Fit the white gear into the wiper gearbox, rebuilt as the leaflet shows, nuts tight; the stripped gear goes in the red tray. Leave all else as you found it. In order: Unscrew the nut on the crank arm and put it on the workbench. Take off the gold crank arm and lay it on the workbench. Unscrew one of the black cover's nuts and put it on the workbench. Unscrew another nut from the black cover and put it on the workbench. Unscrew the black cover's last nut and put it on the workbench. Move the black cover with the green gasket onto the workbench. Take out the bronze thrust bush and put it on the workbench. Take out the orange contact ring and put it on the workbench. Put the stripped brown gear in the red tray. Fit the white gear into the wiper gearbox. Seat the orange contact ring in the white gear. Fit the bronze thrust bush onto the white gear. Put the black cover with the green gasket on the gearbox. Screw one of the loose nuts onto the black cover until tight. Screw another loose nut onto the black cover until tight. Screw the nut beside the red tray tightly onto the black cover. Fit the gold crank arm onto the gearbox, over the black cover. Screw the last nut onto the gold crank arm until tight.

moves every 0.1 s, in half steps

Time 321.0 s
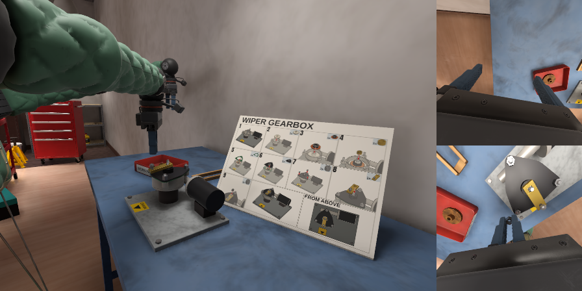C512 R453543407500600500524500403012e447488280 L433518541500600500546500411110e313485576

R566482445498412499500
R551496457500410500500e490516480
R531502473500408500500e496512488
R513508488499426497500e503512499
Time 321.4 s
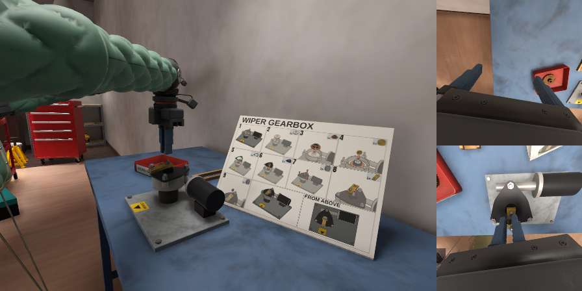C512 R464541397500600500579501439012e443492272 L433518541500600500546500411110e313485576

R503514497499454497500
R498510499500476500500
R497502501
R497498501500498500500
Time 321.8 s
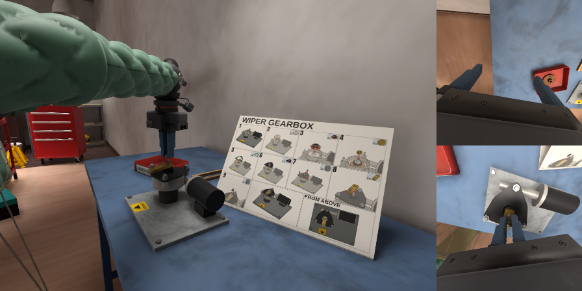C512 R465544397500600500591500458012e443493272 L433518541500600500546500411110e313485576

hold
hold
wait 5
R497500501
R497502503
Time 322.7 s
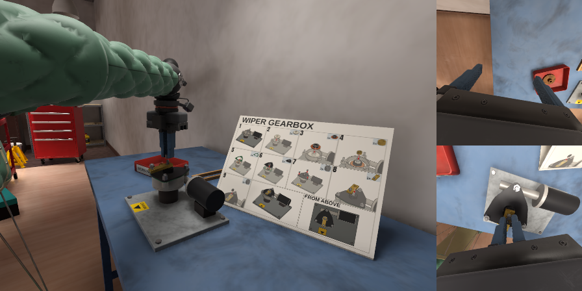C512 R465544397500600500591500459012e443493272 L433518541500600500546500411110e313485576

R497506501
R498508499
R498508499
R496508501
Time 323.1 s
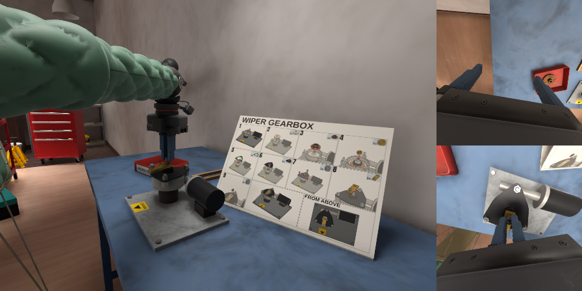C512 R465546397500600500591500459012e443494272 L433518541500600500546500411110e313485576

R496508501
R498508499
R498506499
hold
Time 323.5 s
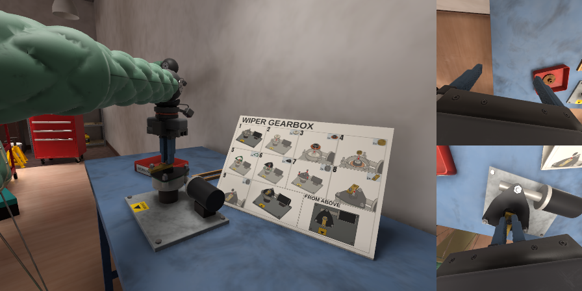C512 R465548397500600500591500459012e443495272 L433518541500600500546500411110e313485576

R497496501
hold
hold
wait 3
R497496501500544500500
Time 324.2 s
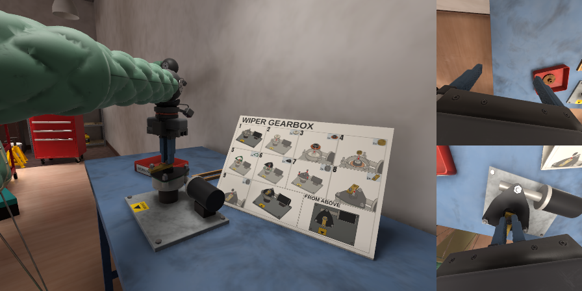C512 R465548397500600500591500459012e443495272 L433518541500600500546500411110e313485576

R498498499500588500500
R498498499500604500500e505494510
R498498499500604500500
R498498499500606500500
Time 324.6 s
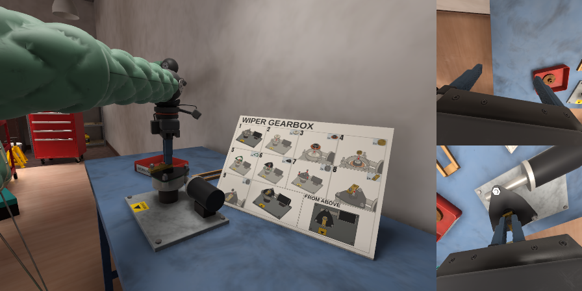C512 R465548397500600500532500405012e443494272 L433518541500600500546500411110e313485576

R498496499500606500500e505494510
R498496499500606500500
R498496499500604500500
R498496499500604500500e505494510
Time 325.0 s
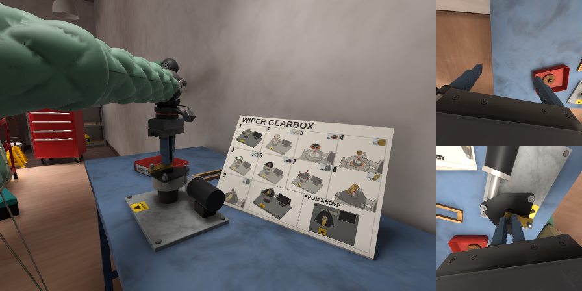C512 R465548397500600500455500411012e443493272 L433518541500600500546500411110e313485576

R498498499501604498500
R498498499499606497500
R498498499500606500500e505492510
R498498499500606500500
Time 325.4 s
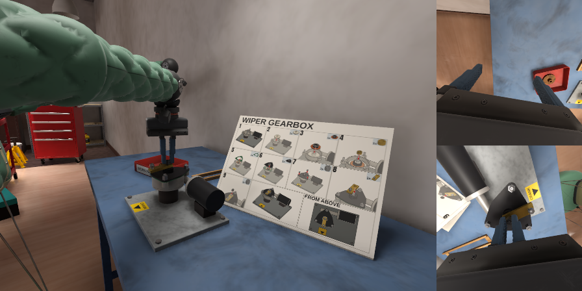C512 R465548397500600500409500460012e443491272 L433518541500600500546500411110e313485576

R496498499500606500500
R496498499500606500500e505494510
R496496499500606500500
R496496499500604500500
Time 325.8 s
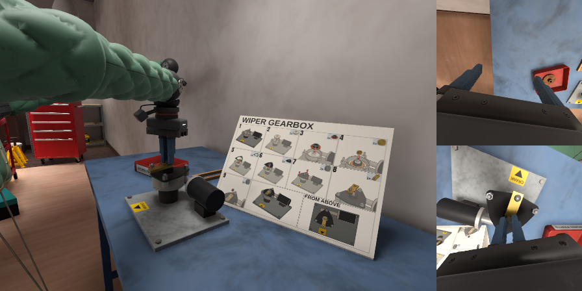C512 R465548397500600500407500537012e442490272 L433518541500600500546500411110e313485576

R496496499500606500500e505492515
R496496499500606500500
R496498499500604500500
R496498499500606500500e505488515
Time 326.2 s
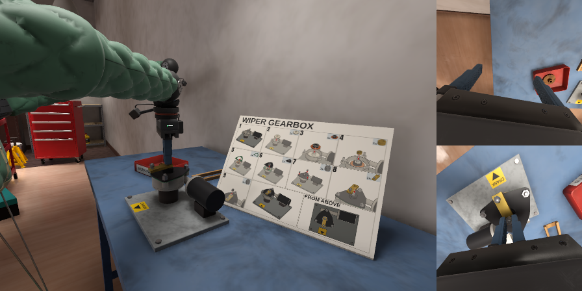C512 R465548397500600501470500595012e442489272 L433518541500600500546500411110e313485576

R496498501499606502500
R496498501499608502500
R496496501500606500500
R496496501500606500500e505490515
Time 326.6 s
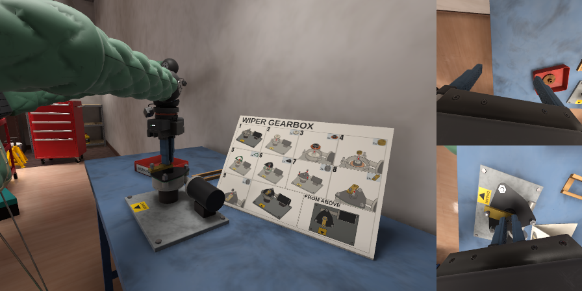C512 R465549397500600500540499592012e442487272 L433518541500600500546500411110e313485576

R496496501499604502500
R496496501500606500500
R496498501500598500510e506492513
R496496501499562502500
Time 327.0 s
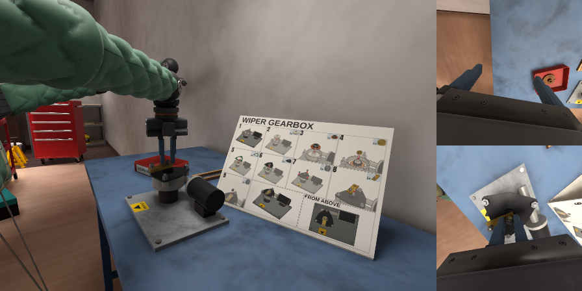C512 R465549397501600500592499538018e442484273 L433518541500600500546500411110e313485576

hold
R498498499500504500500
R500498500500494500500
R498498499500454500500
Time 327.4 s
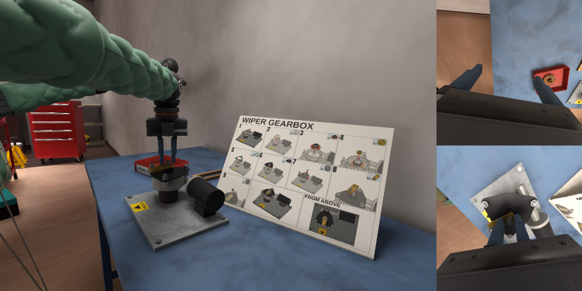C512 R465549397500600500595500531022e442484273 L433518541500600500546500411110e313485576

R498496499500414500500e509508512
R498496499500398500500
R498496499500394500500e507508509
R496498499500392500500
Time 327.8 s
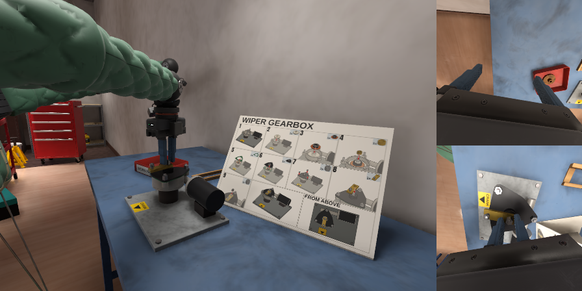C512 R465548397500600500542500591022e442486273 L433518541500600500546500411110e313485576

R498498499500392500500
R498498499500394500500e508510507
R498498499500394500500
R497496501500394500500e507504509
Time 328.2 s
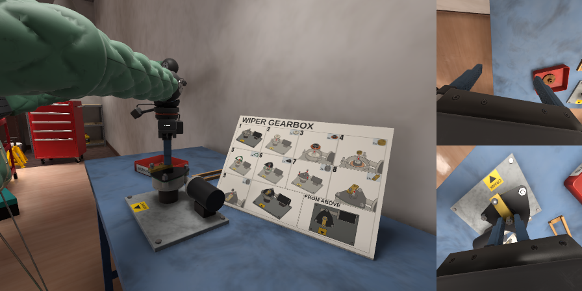C512 R465549397500600499464500593022e442488273 L433518541500600500546500411110e313485576

R497498501500392500500
R498496499500396500500
R498496499500394500500e507510509
R498496499502392501500
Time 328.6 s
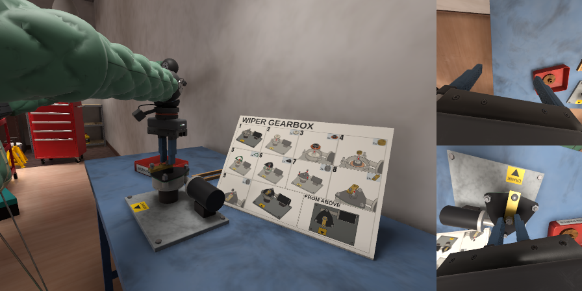C512 R465548397500600500408500539022e443490272 L433518541500600500546500411110e313485576

R497496501502392501500e507508509
R498498499500392500500
R498498499500394500500e508504513
R496498499500394500500
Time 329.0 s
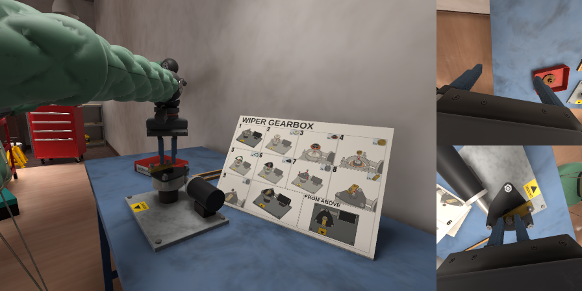C512 R465549397500600500405500470022e443491272 L433518541500600500546500411110e313485576

R497496501500394500500
R497498501500394500500e509510512
R498498499500394500500
R498496499500394500500e506506506
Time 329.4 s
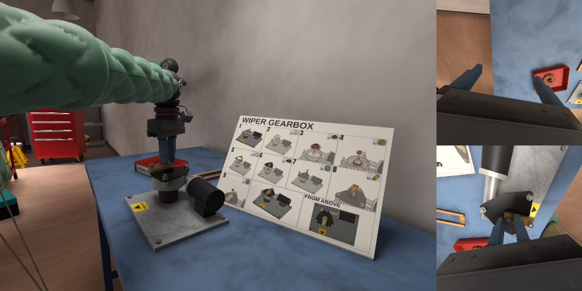C512 R465549397500600500465500406022e443493272 L433518541500600500546500411110e313485576

R496496499500396500500
R496496499500394500500
R498498499500394500500e508506513
R500498500500392500500
